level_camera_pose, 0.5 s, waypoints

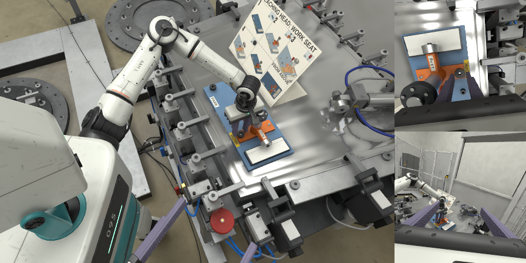R 15 457 88, 57 7 82, 82 -13 -56, 128. L 146 875 531, 1 100 1, -92 1 -38, 36. Base. Camera 939, -2 86 52, 100 3 0
R504614272557507582582487444128 L536719383501600501408501462036 B500500500

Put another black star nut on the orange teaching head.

L527714406500600501449501414046
